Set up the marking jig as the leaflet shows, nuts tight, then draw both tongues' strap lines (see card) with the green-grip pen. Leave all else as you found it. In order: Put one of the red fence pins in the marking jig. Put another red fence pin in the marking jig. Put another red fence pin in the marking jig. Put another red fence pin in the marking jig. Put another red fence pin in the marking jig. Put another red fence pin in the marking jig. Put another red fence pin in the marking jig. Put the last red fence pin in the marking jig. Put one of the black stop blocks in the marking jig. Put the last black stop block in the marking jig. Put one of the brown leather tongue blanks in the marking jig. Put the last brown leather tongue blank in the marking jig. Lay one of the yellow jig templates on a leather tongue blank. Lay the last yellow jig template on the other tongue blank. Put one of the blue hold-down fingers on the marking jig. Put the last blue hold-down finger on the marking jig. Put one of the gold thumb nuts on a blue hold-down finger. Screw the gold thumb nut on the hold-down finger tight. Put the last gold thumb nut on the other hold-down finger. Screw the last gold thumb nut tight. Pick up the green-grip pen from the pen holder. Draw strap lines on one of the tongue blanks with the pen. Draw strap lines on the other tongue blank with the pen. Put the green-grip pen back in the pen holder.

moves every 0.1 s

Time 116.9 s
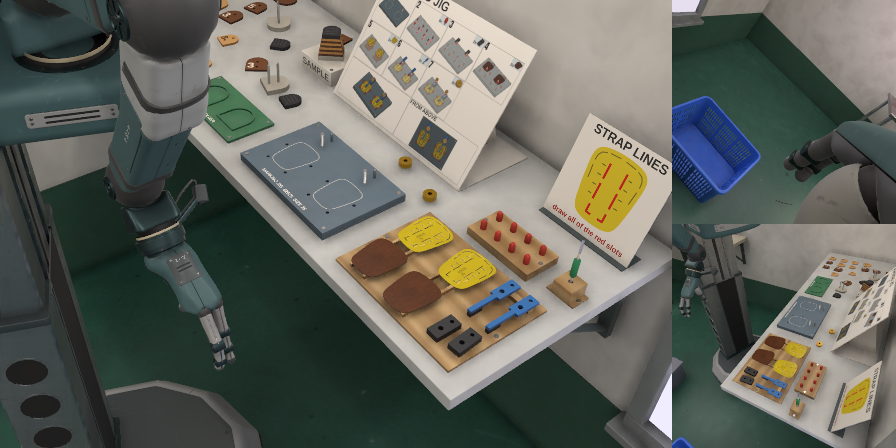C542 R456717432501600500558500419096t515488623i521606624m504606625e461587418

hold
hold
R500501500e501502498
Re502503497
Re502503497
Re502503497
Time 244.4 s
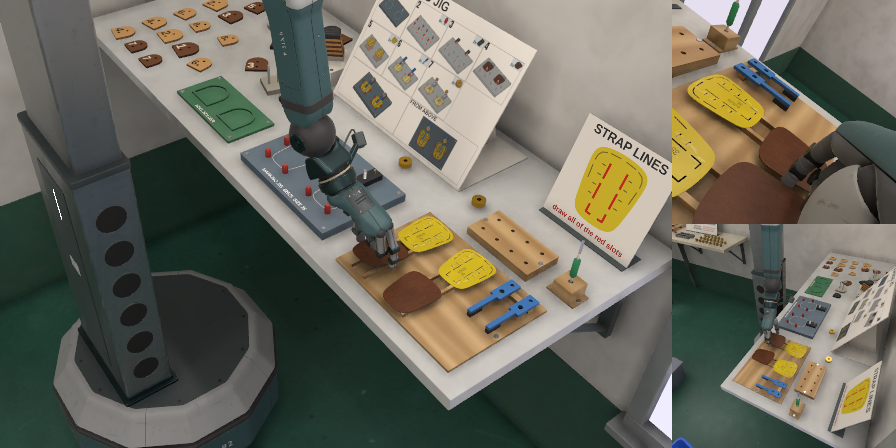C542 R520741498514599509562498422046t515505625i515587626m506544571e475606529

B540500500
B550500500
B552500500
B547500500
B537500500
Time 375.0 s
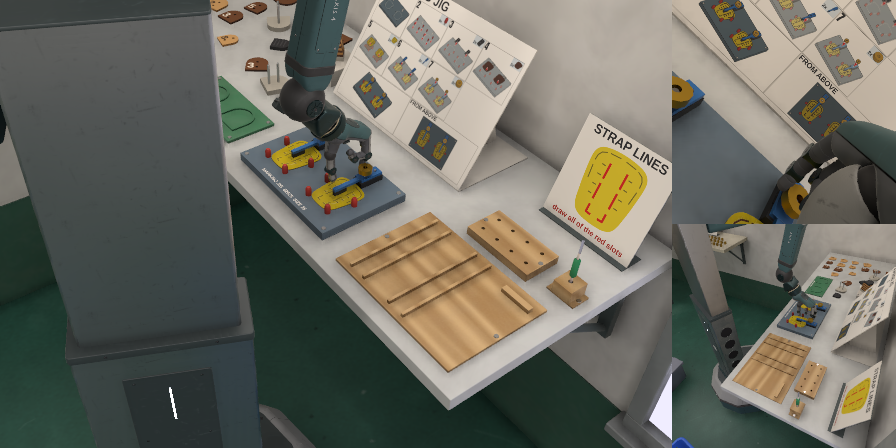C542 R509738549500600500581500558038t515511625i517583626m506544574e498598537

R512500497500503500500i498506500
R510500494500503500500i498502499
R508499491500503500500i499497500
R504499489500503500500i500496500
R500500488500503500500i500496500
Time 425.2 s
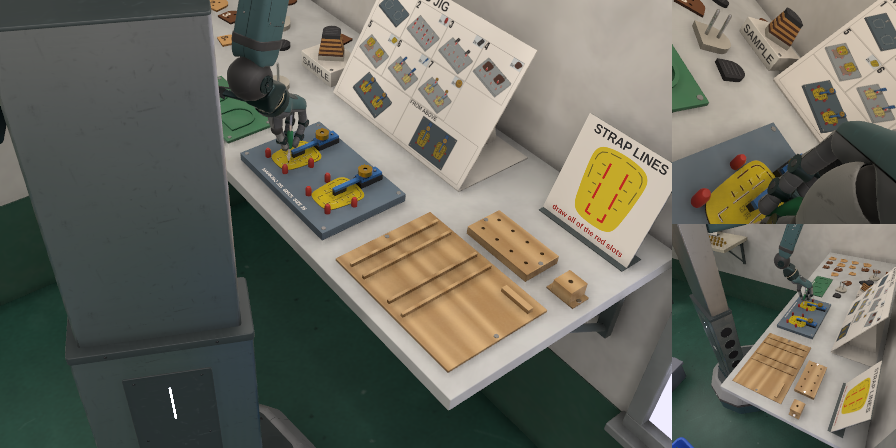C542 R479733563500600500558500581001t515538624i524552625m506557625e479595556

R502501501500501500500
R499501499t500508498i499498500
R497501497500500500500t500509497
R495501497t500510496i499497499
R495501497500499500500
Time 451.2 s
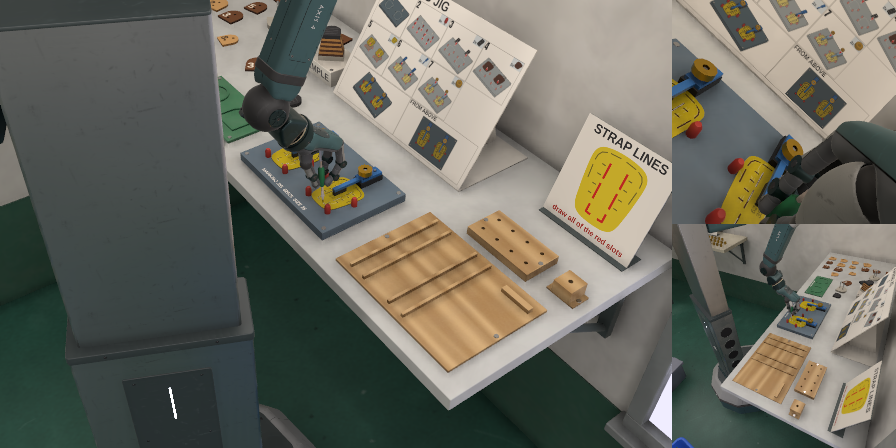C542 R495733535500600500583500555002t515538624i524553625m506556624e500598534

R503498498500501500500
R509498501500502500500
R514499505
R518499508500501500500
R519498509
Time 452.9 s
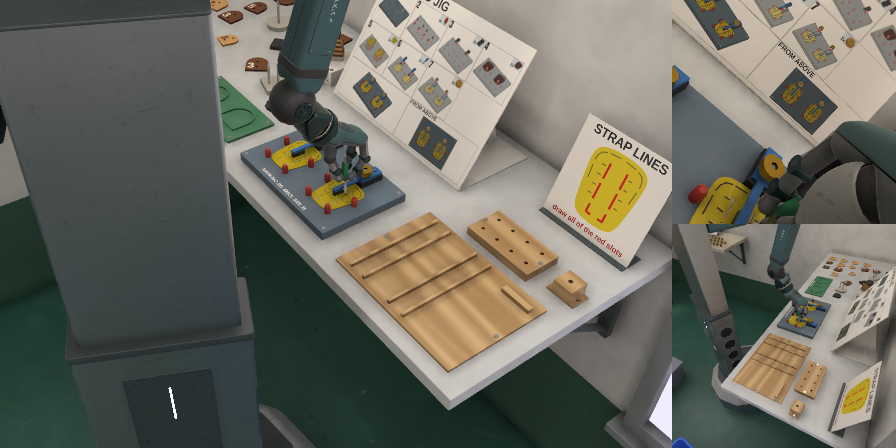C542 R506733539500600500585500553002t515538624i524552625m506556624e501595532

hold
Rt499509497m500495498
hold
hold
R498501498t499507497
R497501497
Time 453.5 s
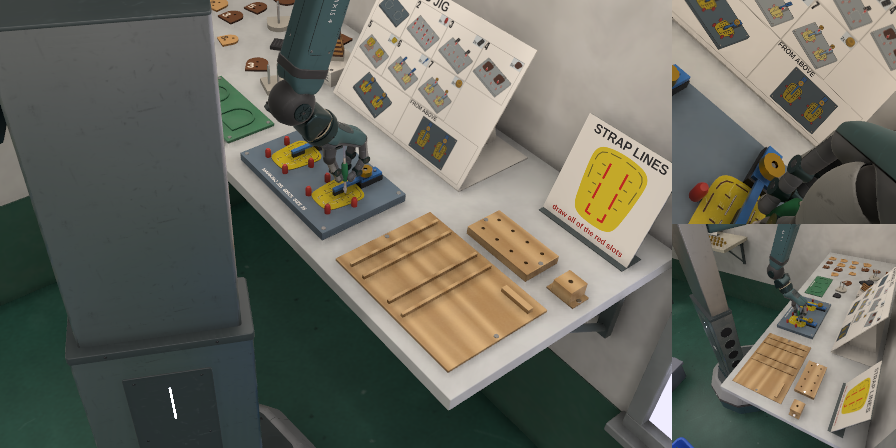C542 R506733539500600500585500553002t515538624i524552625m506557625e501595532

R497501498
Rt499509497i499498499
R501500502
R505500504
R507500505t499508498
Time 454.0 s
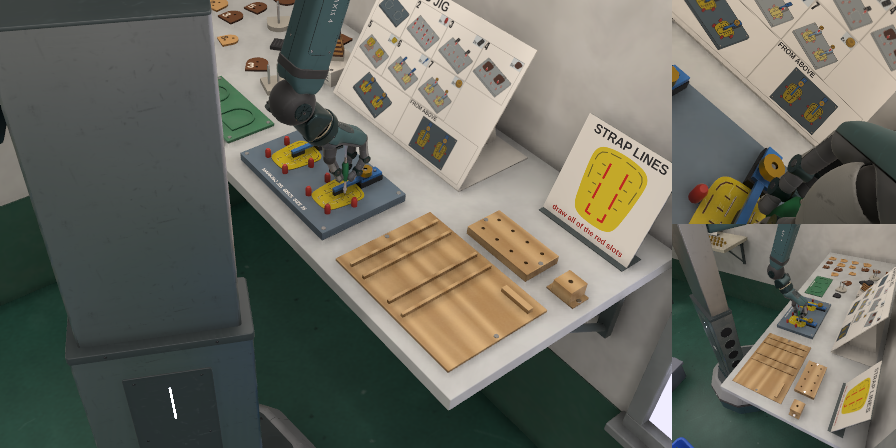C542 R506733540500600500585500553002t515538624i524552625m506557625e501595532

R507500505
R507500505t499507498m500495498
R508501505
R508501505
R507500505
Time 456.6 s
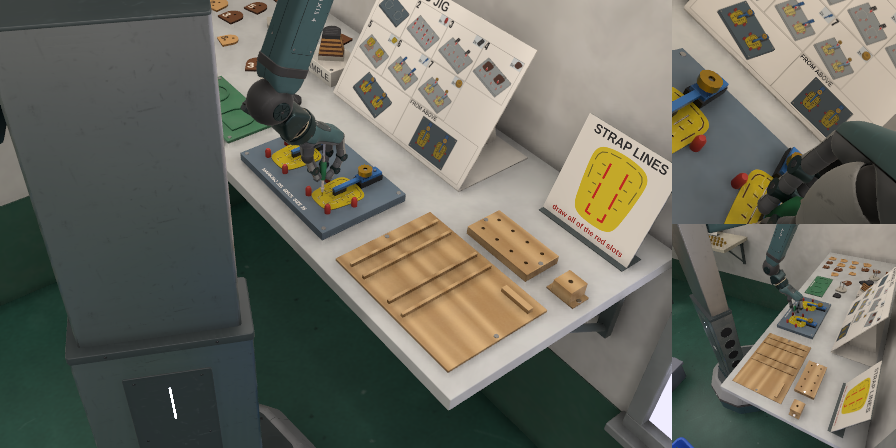C542 R496733539500600500581500558002t515538624i524552625m506557625e498596536

R500502500
R500503500
hold
hold
R498501498
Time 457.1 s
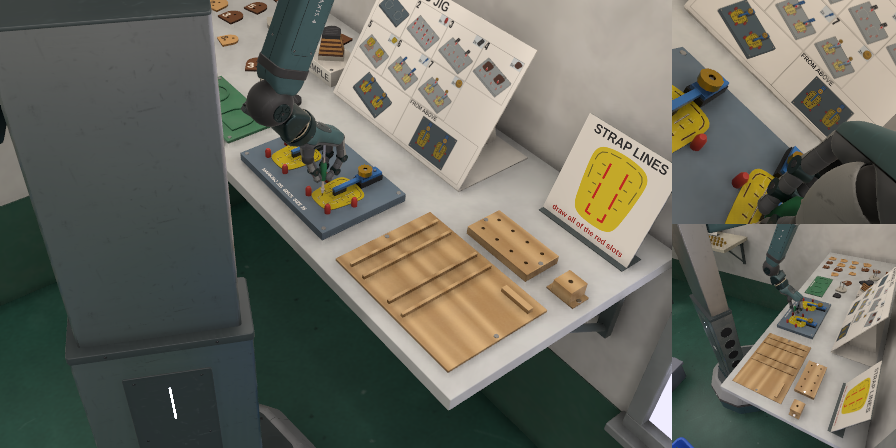C542 R496733539500600500581500558002t515538624i524552625m506557625e498597536

R496501497
R495501496
R495501496t500509497i499498499
R495501497t501511496i499497499m500494498
R495501497500500500500
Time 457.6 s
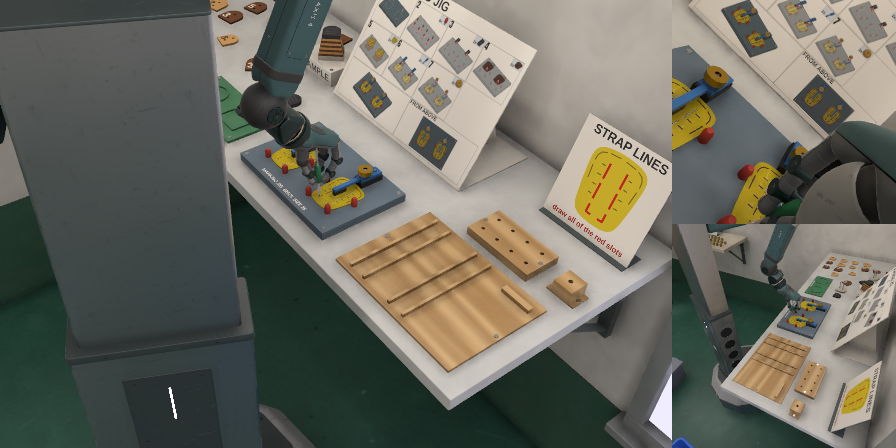C542 R493733537500600500581500558001t515538624i524552625m506557625e498598536

R496501497
Rm500493497
R501501498500501500500
R503500498
R504500497500502500500
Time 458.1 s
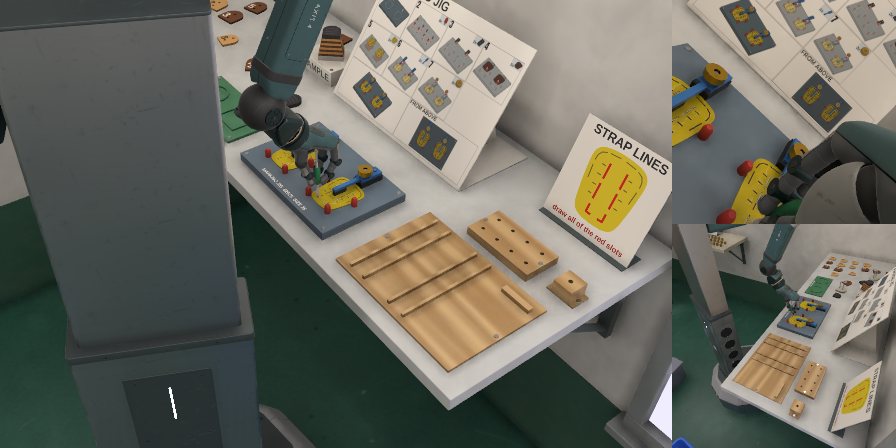C542 R493733536500600500582500557001t516538624i524552625m507557625e499599536

R504501497
R504501497500502500500
R504500497
R504500498
hold
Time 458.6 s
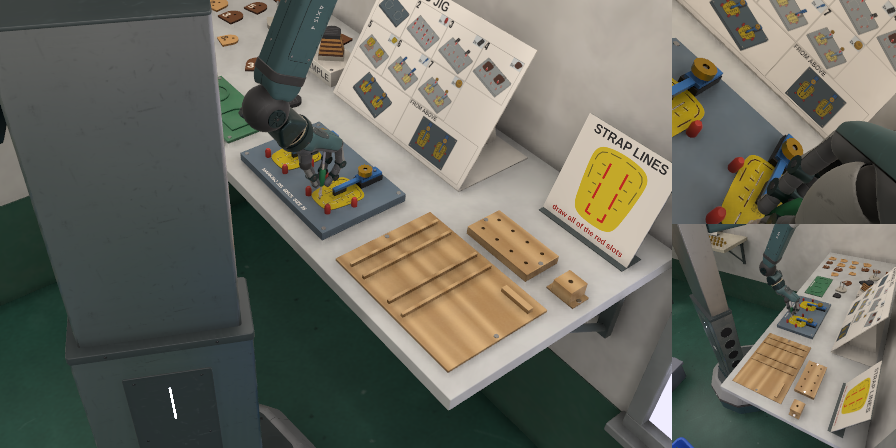C542 R495733535500600500583500555001t516538624i525552625m507557625e500598534

R500499501
R499498503500499500500
R501498507500498500500
R505498510500498500500
R506499511500498500500
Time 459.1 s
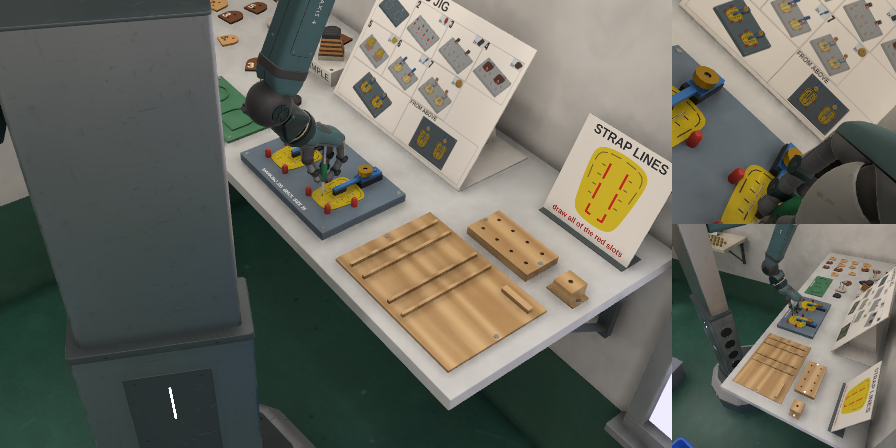C542 R496733538500600500582500557001t516539624i525552626m507557625e499597535

R506499509
R504500505
R501500502
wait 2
R500500499
hold
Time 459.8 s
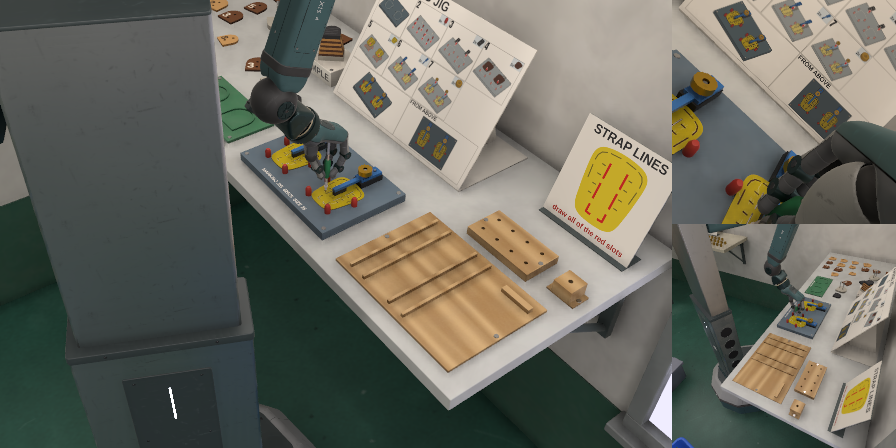C542 R498733540500600500582500558001t516539624i525552626m507557625e498596536

R500502499
R500503499
hold
hold
hold
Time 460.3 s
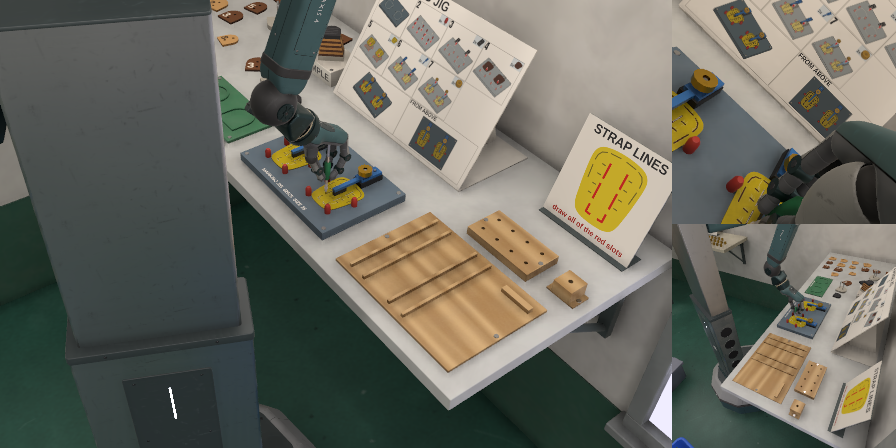C542 R498733540500600500582500558001t516539624i525552626m507557625e498597536

R504500503
R507500505
R508501506
R508500506
R508500506
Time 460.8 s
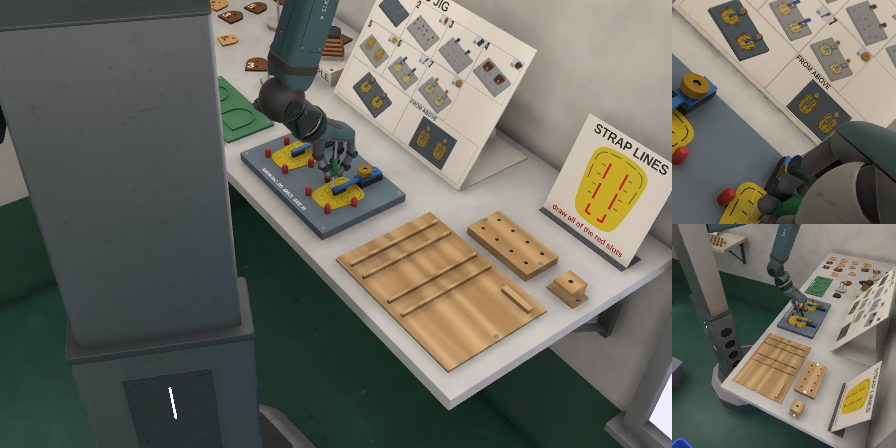C542 R501733543500600500582500558001t516539624i525552626m507557625e498596536

R508501505
R505500503
R502500501
R499499499
R497497498
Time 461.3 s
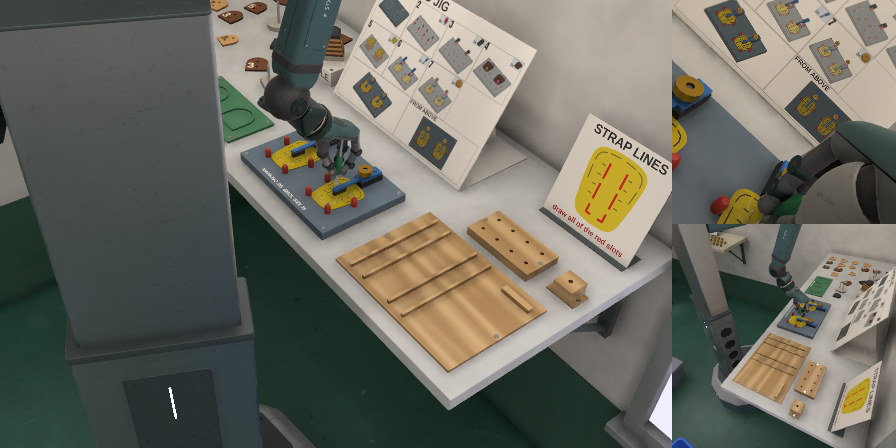C542 R503733544500600500582500558001t516539624i525552626m507557625e498595536

R497490498
R500484497500501500500
R507484487500505500500
R512488477500508500500
R513493476500508500500
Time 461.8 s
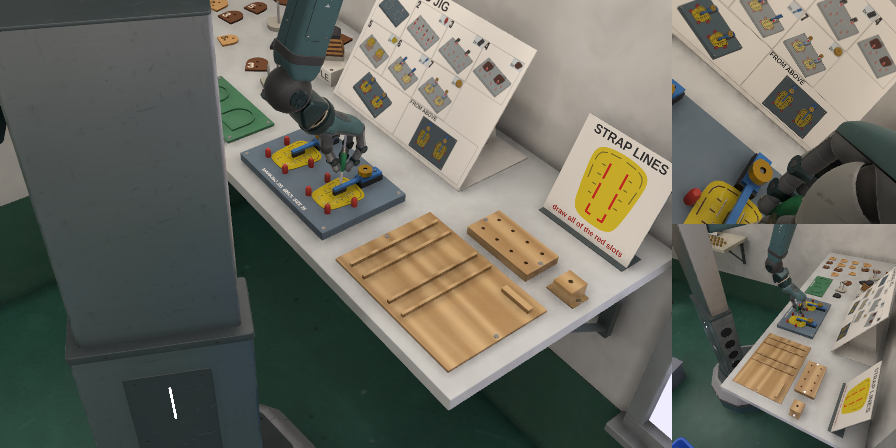C542 R505726537500600500586500551001t516539624i525552626m507557625e501589531

R510496481500506500500
R505498490500504500500
R502500496
hold
hold
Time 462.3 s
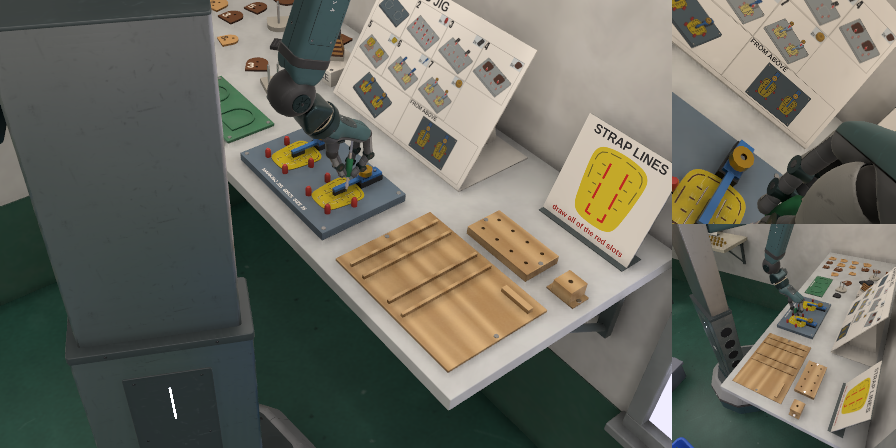C542 R507726533500600500588500547001t516539624i525552626m507557625e503588527

hold
hold
R493500508500496500500
R484500517500492500500t500509497m499492496
R475501526500489500500
R470501532500486500500
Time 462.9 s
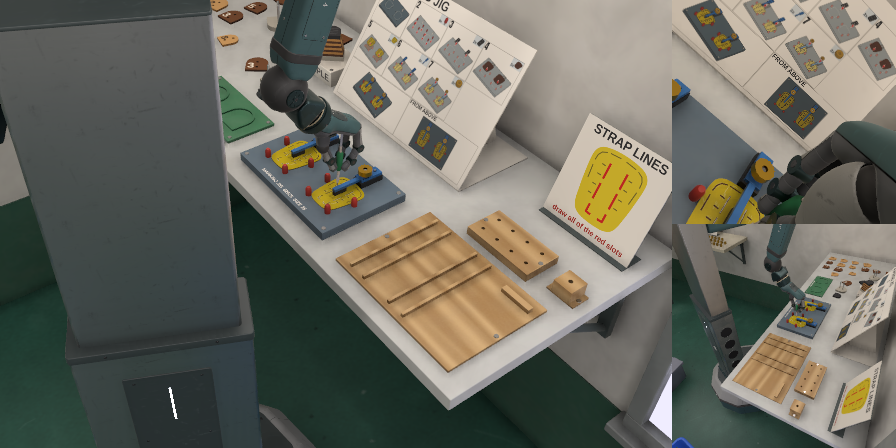C542 R501726539500600500583500555001t516539624i525552626m506557625e499588534

R467501536500485500500
R466502537500484500500
R465502537500484500500
R466502535500485501500
R472505529501489501500
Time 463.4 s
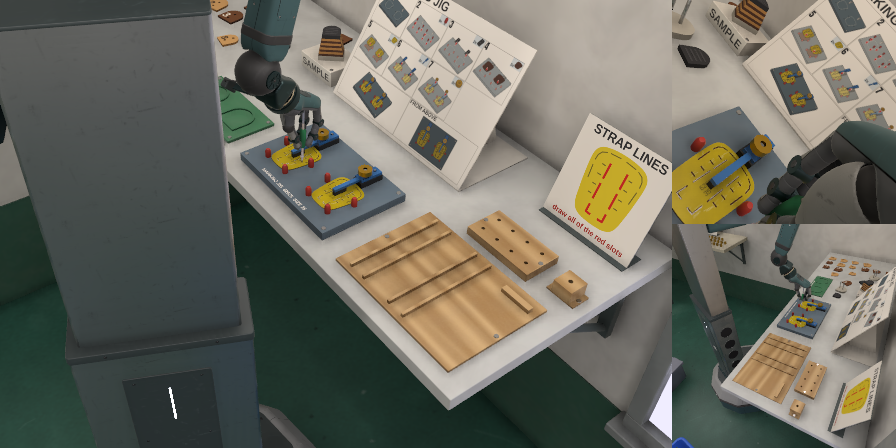C542 R486727556501600499566500575001t516539624i525552626m506557625e484589551

R480508520501492500500
R489512510t499507498
R496514505t499506498i499498499m500494497
R499510501
R500503501500500500500
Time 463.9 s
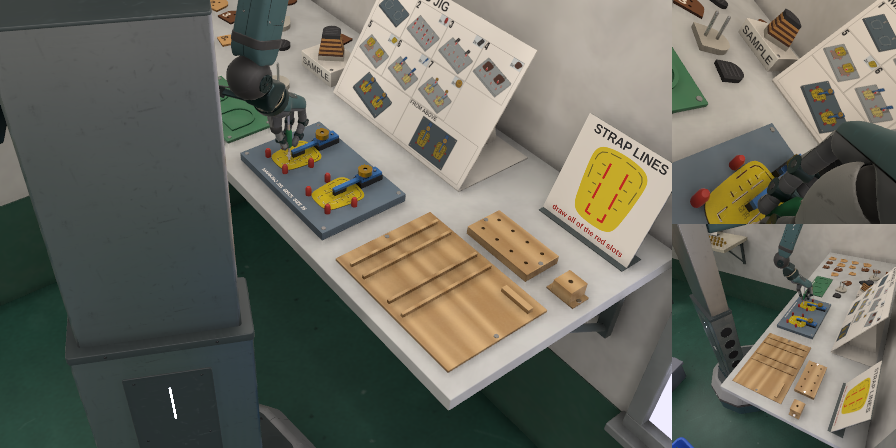C542 R479733563500600500558500581002t515538624i524552625m506557625e479595556

R499500500
hold
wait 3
R499500500
R499502500
R499503500
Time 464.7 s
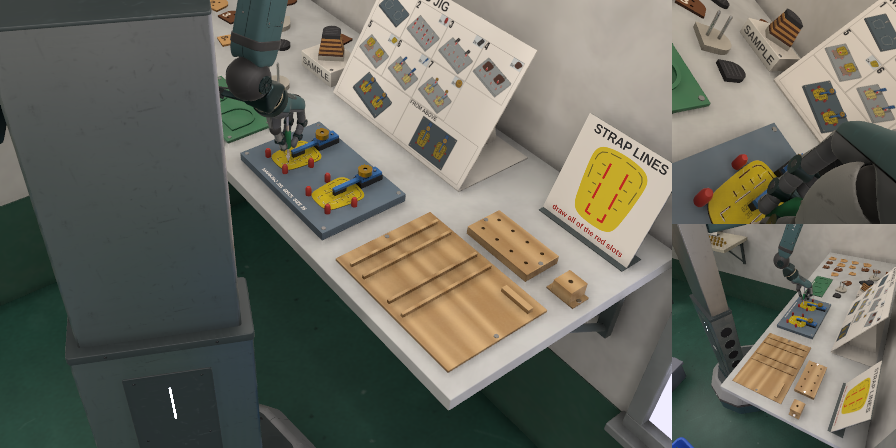C542 R479733563500600500558500581002t515538624i524552625m506557625e478595556

hold
hold
R500500500t500509497m500494497
R500499500t500511496i499497499m499493497
Rt499509497i499498499m499494497
R499499500t499507498i499498500m500494498
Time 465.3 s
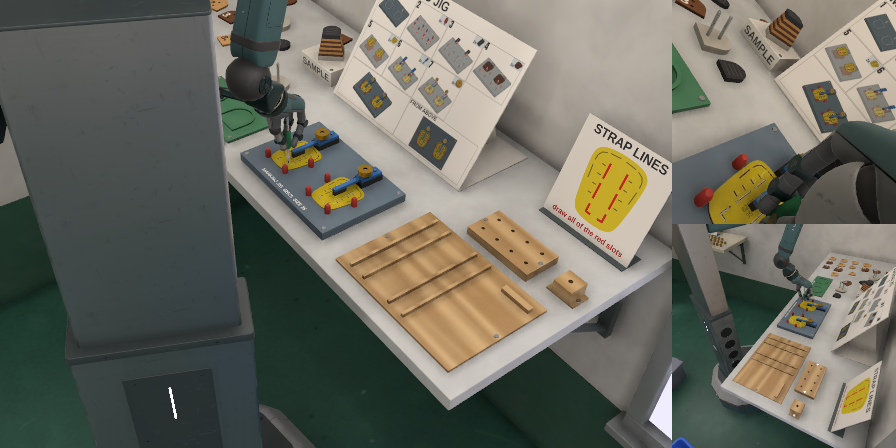C542 R479733563500600500558500581001t515538624i524553625m506557624e478595556

R499500500
R500502500t499506498
Ri499498499
R500501500
Rt500509497i499498499m499494497
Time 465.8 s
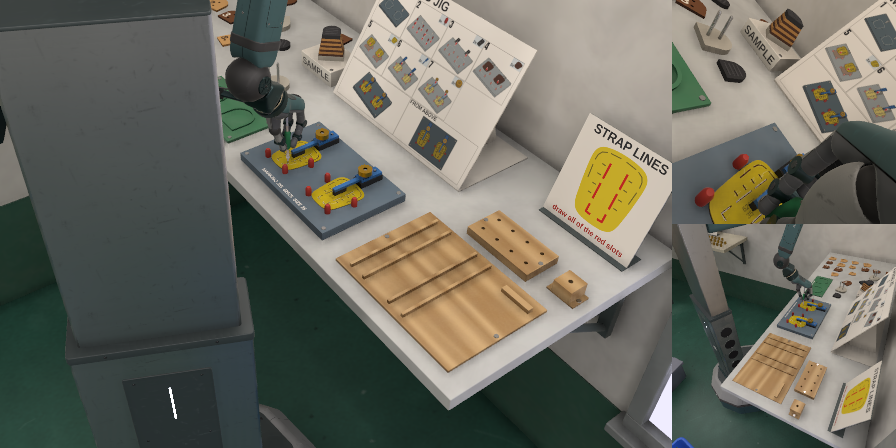C542 R478733563500600500558500581002t515537624i524552626m507556625e478595556

Rt500511497i499497499m499493497
hold
R500500500
R500499500
R500499501
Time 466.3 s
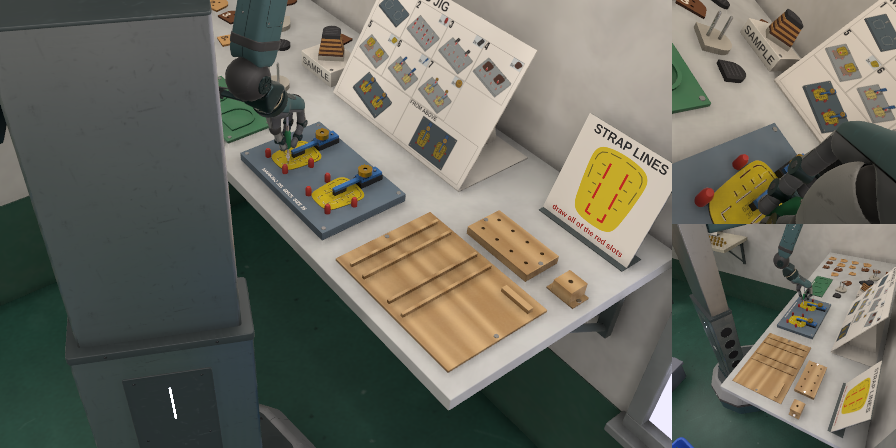C542 R478733563500600500558500581001t515538624i524553626m506557625e478595556

R499499502500499500500t499508497m500494497
R499501501t499506498i500498499
R500502500
hold
Rm500495498
hold
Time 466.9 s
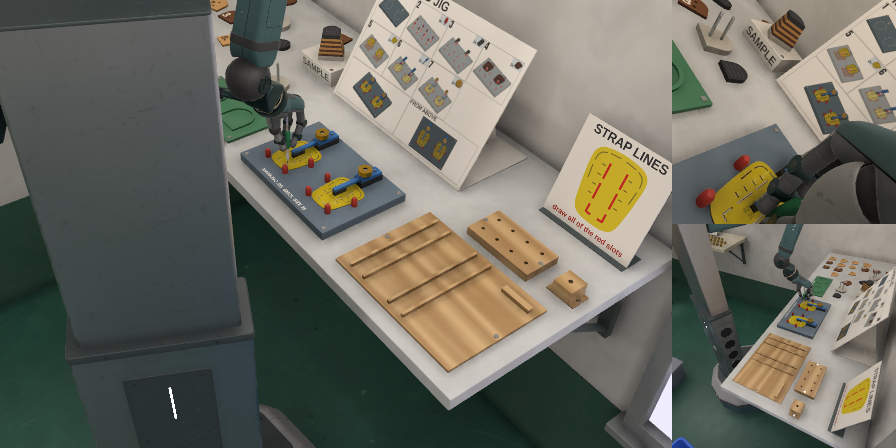C542 R478733563500600500558500582002t515538624i524552625m506557625e478595556

hold
R502501501500501500500
R504501502
R504501502
hold
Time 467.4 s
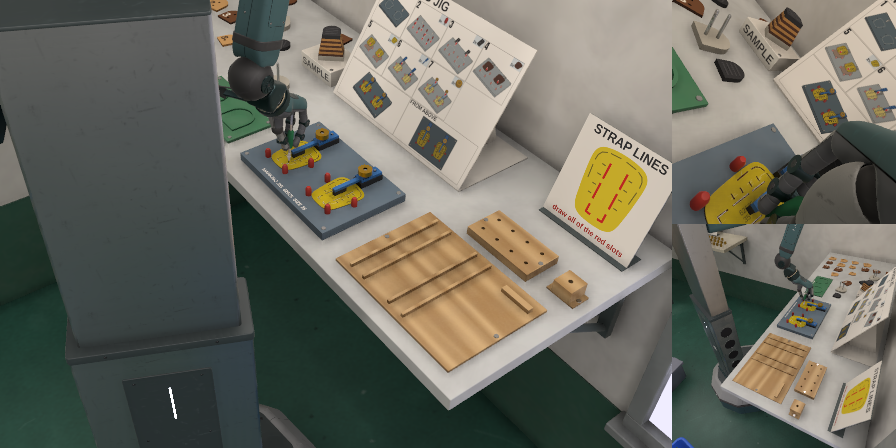C542 R480733564500600500558500581002t515538624i524552625m506557625e478595556

R499501499t499508497m500494497
R496501498t500509497i499498499
Rt500510497i499497499m500493497
hold
Rm500493497
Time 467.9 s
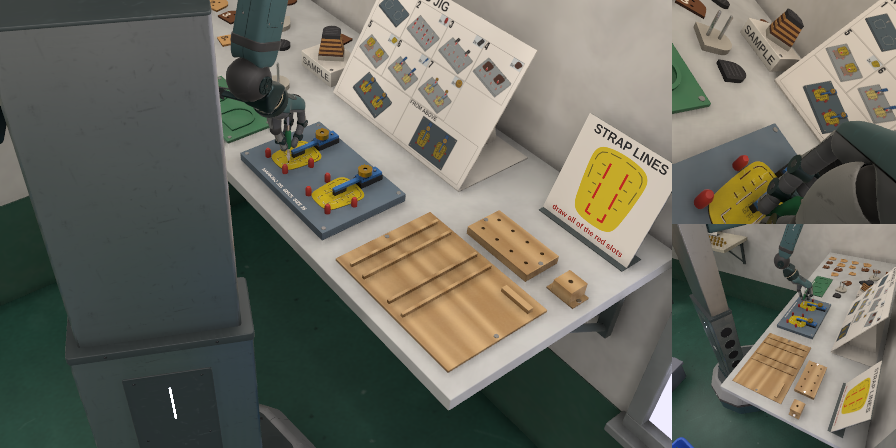C542 R479733564500600500558500581001t515538624i524552625m506557625e478596556

hold
hold
R498501498499499500500
R496501497
R494501496
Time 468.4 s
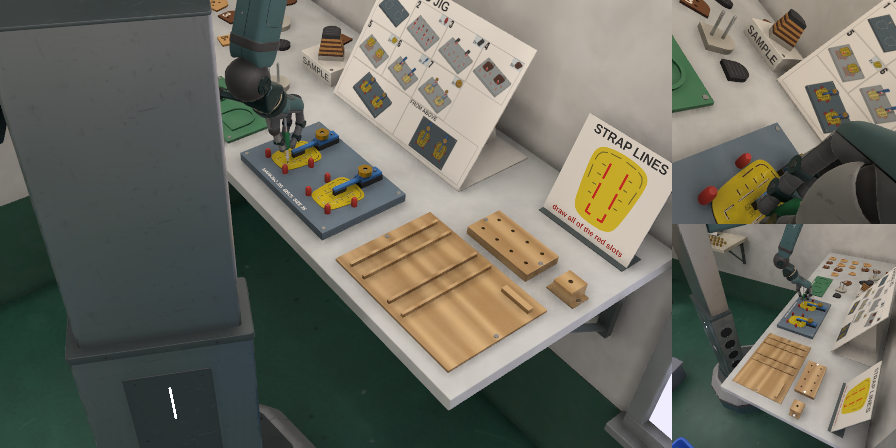C542 R478733563500600500557500582001t515538624i524552625m506557625e478596556

R494501496
R494501496500500500500
R495500497500499500500
R496500498
R497501499t499509497i499498499m500494497
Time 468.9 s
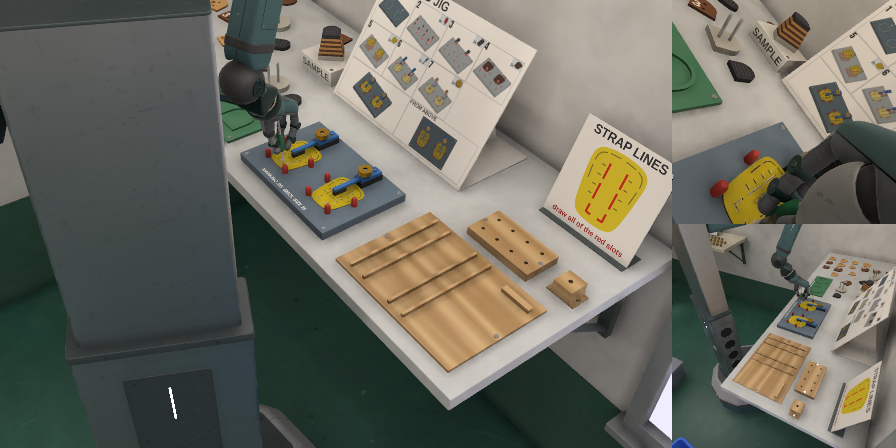C542 R475733561500600500557500582001t515538624i524552625m506557625e477596557

R498501501t499507498m500495498
R499500503500499500500
R499500505t499509497
R498500506500499500500t499508497
R498500505500499500500
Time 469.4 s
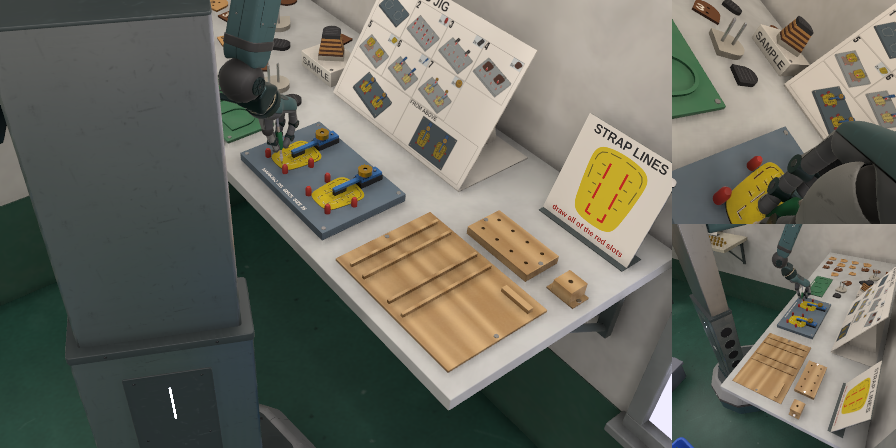C542 R475733563500600500555500583002t515538624i524552625m506557625e476596558

R499500505500499500500
R499500504
hold
R501499499
R503498497500501500500
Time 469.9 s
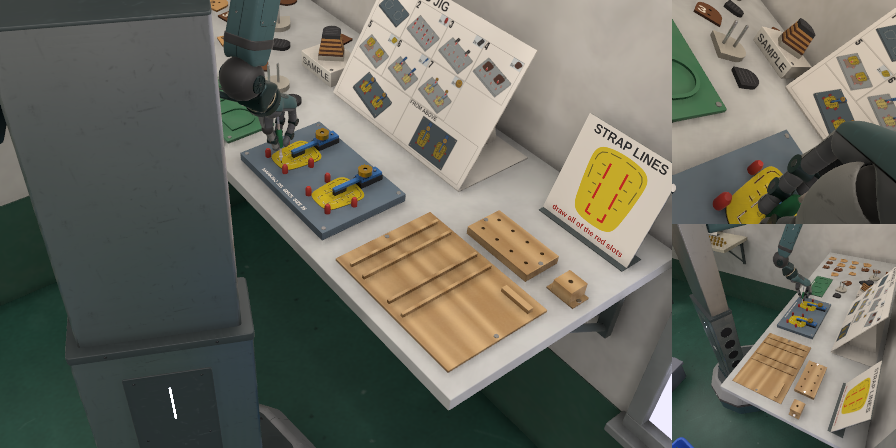C542 R475733564500600500555500584002t515538624i524552625m506557625e475596558

R507497499500502500500
R511498501500503500500
R512499502500503500500
R510500502500502500500
R506500502
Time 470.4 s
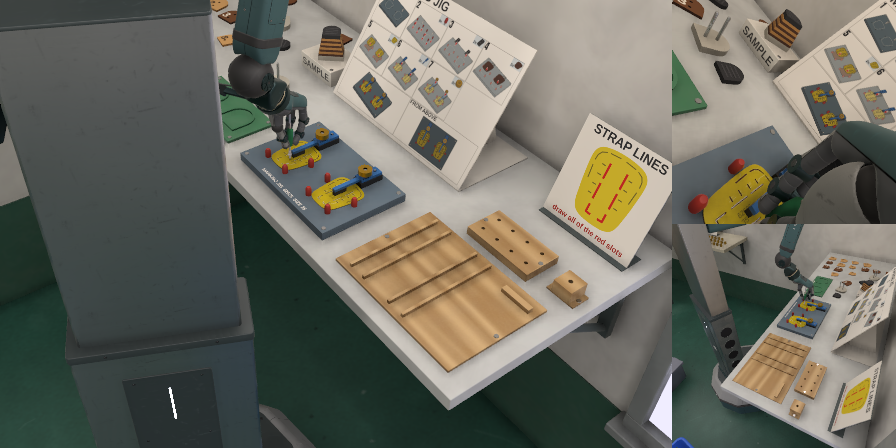C542 R479733564500600500558500581002t515538624i524552625m506557625e478594556

hold
R501500500
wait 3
R500500499
R500501499500501500500
R501502499
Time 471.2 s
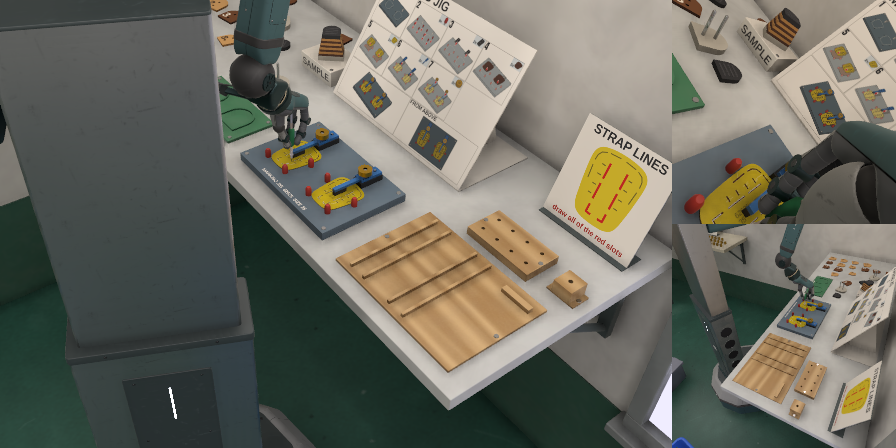C542 R480733564500600500558500581002t515538624i524552625m506557625e479594556

R500503500
hold
hold
R500501500t501508497m499493497
Rt501510497
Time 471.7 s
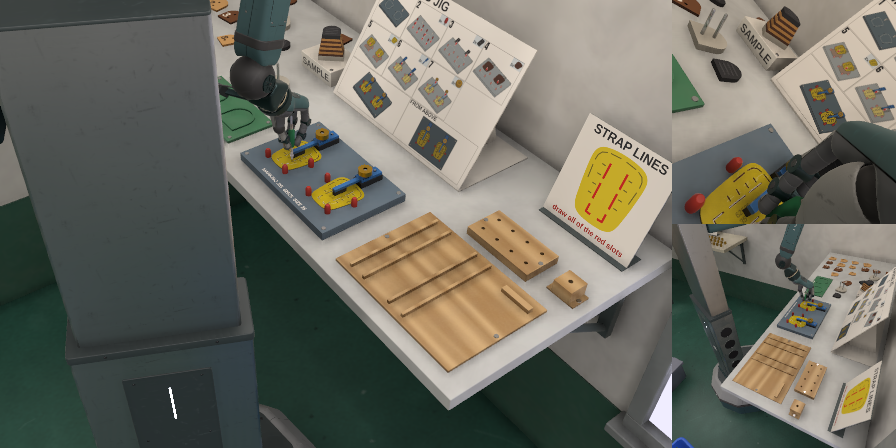C542 R480733564500600500559500581002t515538624i524552625m506557625e479595556

Rt501511496i499497499
R500500500
R499499500t500510497m500493497
R499499500t500508497m500494497
Rt499506498i499497499
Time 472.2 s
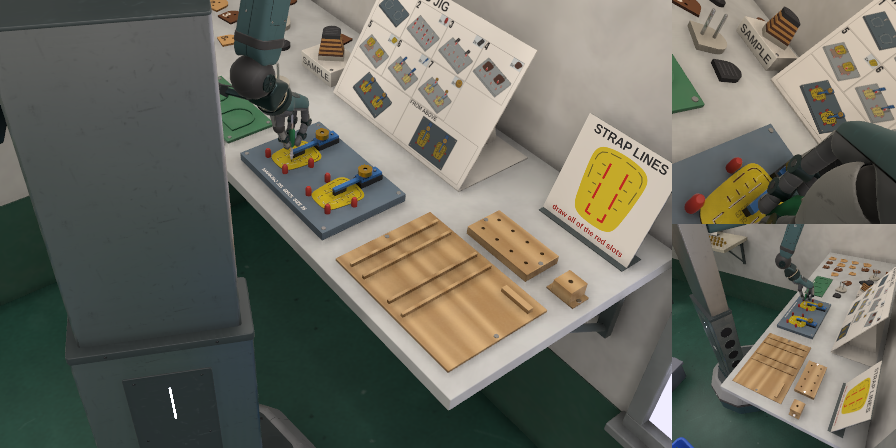C542 R480733564500600500559500581001t516538624i524553625m506557625e479595556

R499500500500500500500
R500502500m500495498
R500502500
hold
Rt500508497m500494497
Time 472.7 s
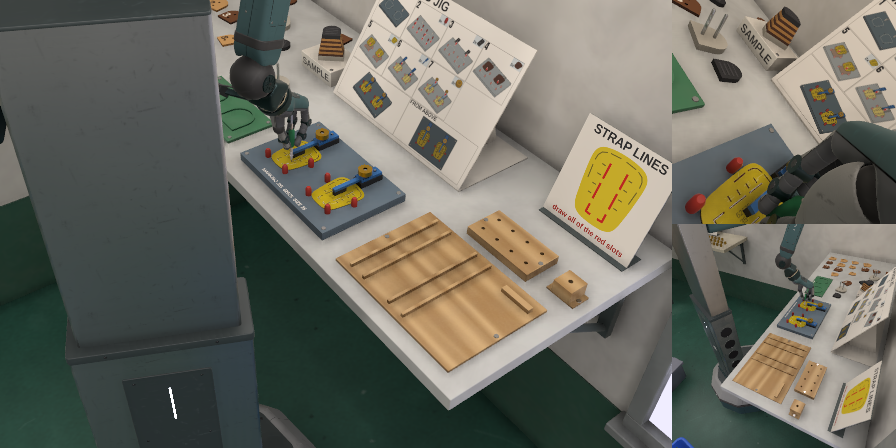C542 R480733564500600500559500581001t515538624i524552625m505556625e479595556

Rt500510497
Rt500511497i499497499m500493497
R500500500
R500499500i499496499
R500499501
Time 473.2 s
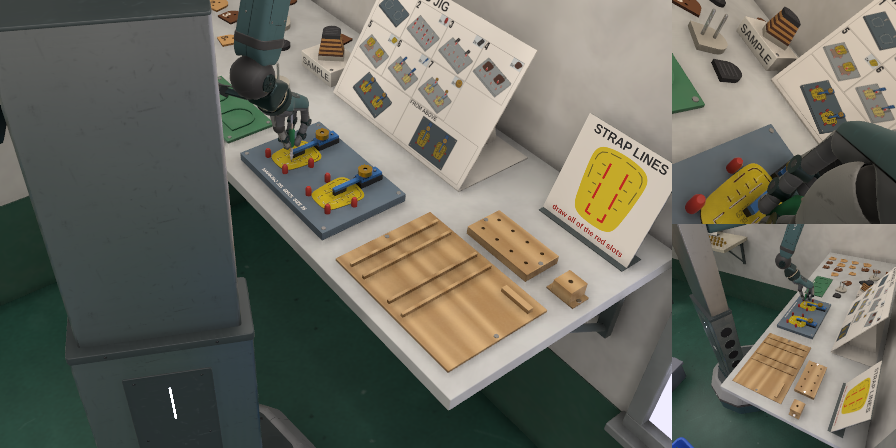C542 R480733564500600500559500581001t516539624i524553626m506557625e479595556

Rt499506498i499497499m500494498
R500500501i499498499
R500502500m500494497
hold
hold
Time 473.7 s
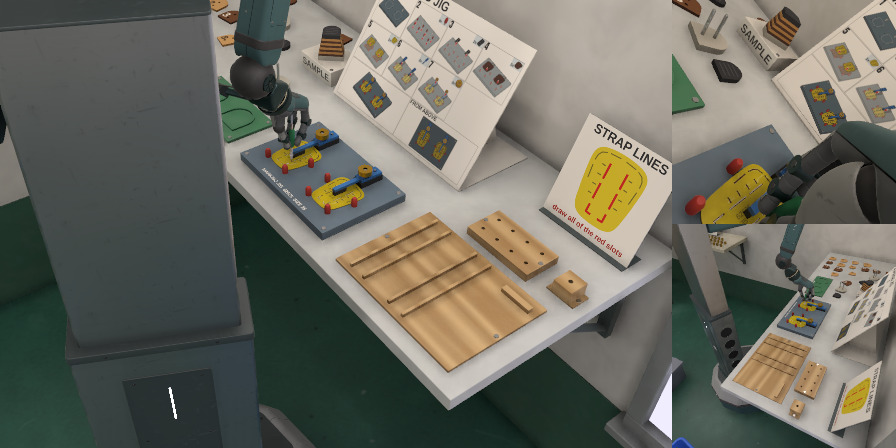C542 R480733565500600500559500581001t515538624i524552625m506556625e479595556

R498501498t499509497i499497499
R497500497t499507498i499498500m500495498
R497500498500499500500i499498499
hold
R502501502500500500500t499508497
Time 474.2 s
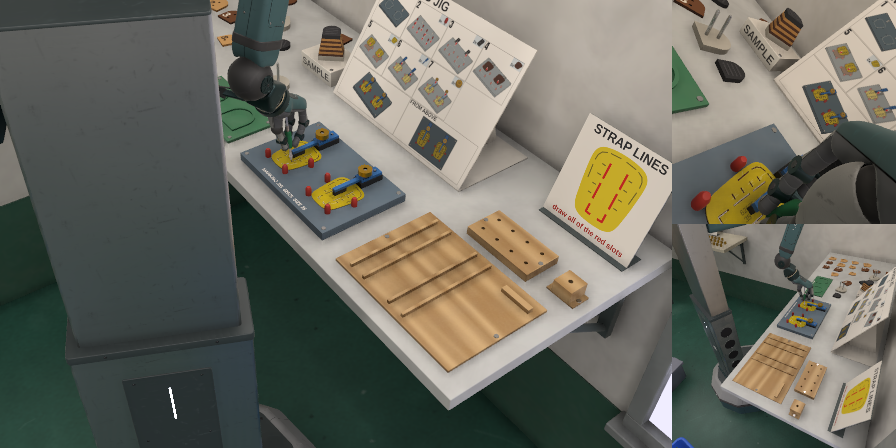C542 R479733564500600500558500581002t515537624i524552625m506556625e478595556

R505500504
R507500505500501500500
R508501505
R508500505500501500500
R508500506t499507498
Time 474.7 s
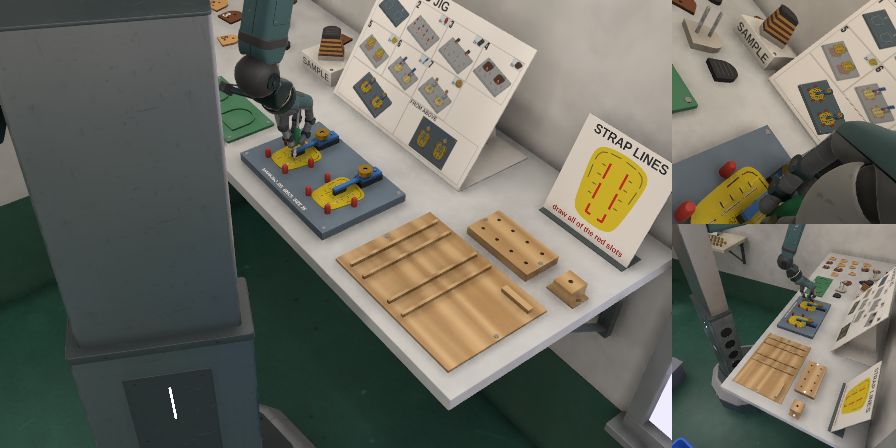C542 R483733566500600500559500580002t515538624i524553625m506557625e479594555

R508500506500501500500
R507500505
R505500503
hold
R499499499
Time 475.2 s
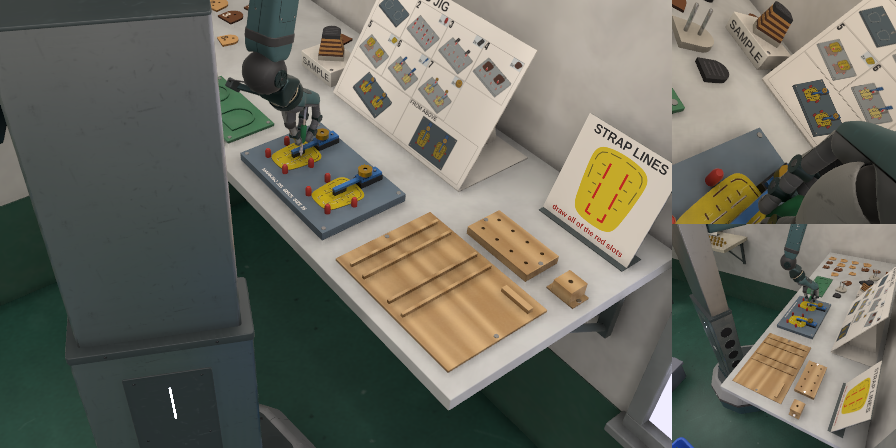C542 R485733568500600500560500580002t515538624i524553625m506557625e480594555

R497496498
R498488498
R500481498
R502483491500502500500
R504489485500504500500
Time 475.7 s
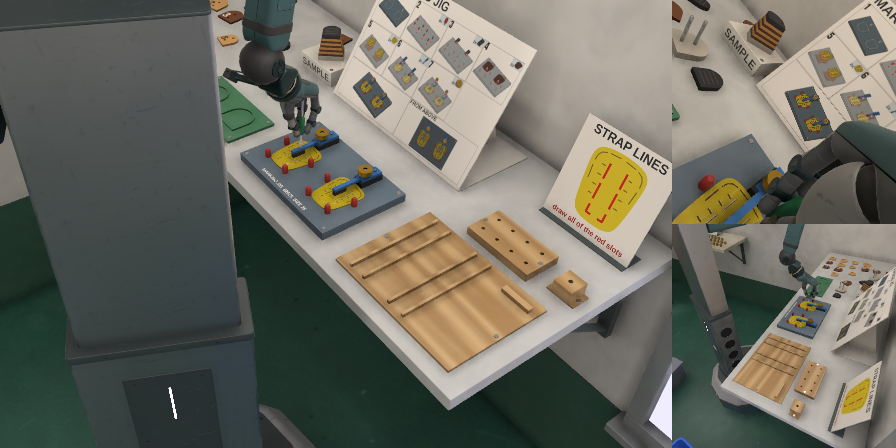C542 R485727566500600500561500579002t515538624i524553625m506557625e480588554

R504495489
hold
hold
hold
R508499493500503500500
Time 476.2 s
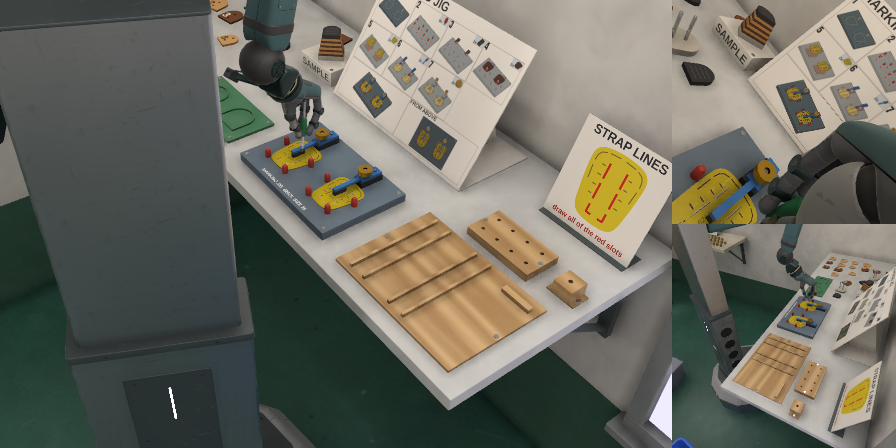C542 R486726564500600500563500578002t515538624i524553625m506557625e482587553

R517498486500507500500
R528496479500510501500
R537495472500513500500
R543496468501515498500
R545497465501515497500
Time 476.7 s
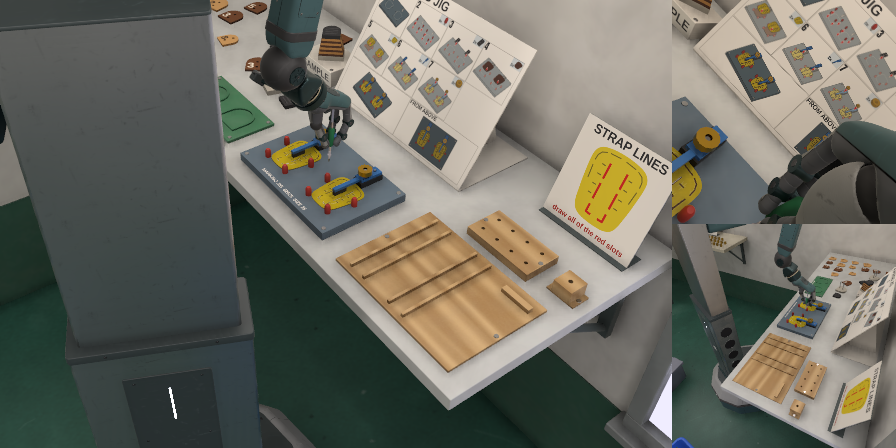C542 R502724552501600501577499564002t515538624i524553625m506557625e494585541

R545499464502514495500t499509497i499497499m500493496
R545500464502514494500t500510496i499496499
R545501463502513493500t500511496
R545501463501512493500
R544501463501512493500
